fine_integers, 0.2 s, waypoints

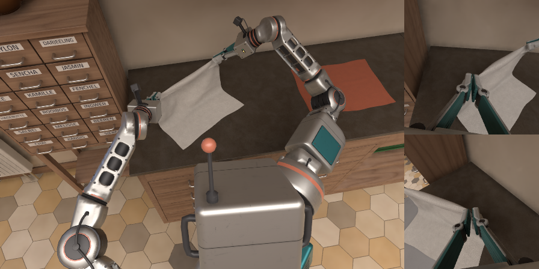R 606 -615 200, 71 26 -65, 33 -94 0, 7. L 680 -310 197, 44 -76 -48, -87 -50 0, 2. Camera 128 122 942, 34 -43 -83, -81 -58 -3
60563,-61492,19977,-26907,-4596,-12355,653,67992,-31036,19664,20242,-11671,11964,172

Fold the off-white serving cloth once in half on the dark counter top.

59760,-61712,15761,-27134,-5732,-11124,772,66549,-31077,15573,20903,-11966,11400,318
